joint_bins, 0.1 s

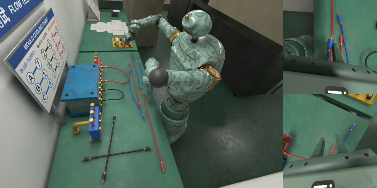R joints 140 81 -125 122 -147 111 -127, 447 -465 208, 29 -37 -88, -78 -63 0, 34. L joints 111 10 -112 121 -125 116 -32, 350 103 107, 9 45 -89, 98 -19 0, 17. Torso joints 291. Base. Camera 584 699 790, -19 -65 -74, -98 19 9

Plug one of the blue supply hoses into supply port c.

128 128 128 128 128 128 128 78 137 142 122 135 127 124 115 0 128 128 128 128
